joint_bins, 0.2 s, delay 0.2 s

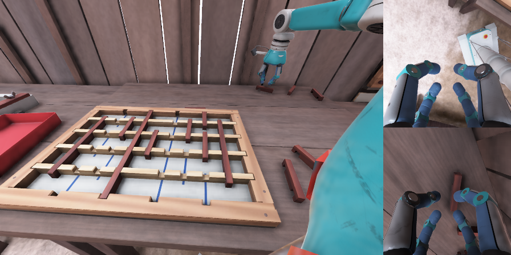R joints 20 72 -13 50 71 -81 93, 369 -740 57, 4 -5 -100, -52 -86 2, 31, tips 0 -22 123, 22 0 123, 0 22 123, -22 0 123. L joints 81 79 -73 120 -80 85 -7, 389 303 226, -1 0 -100, 41 -91 0, 31, tips 0 22 123, 22 0 123, 0 -22 123, -22 0 123. Torso joints 491. Base. Head -43 38. Camera 139 -59 278, 58 -54 -61, -68 -73 0

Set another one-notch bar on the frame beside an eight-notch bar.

129 128 128 126 128 128 128 63 128 128 128 128 128 128 128 128 128 128 128 128 128 128 128 128 128 128 128 63 128 128 128 128 128 128 128 128 128 128 128 128 128 128 128 128 128 128
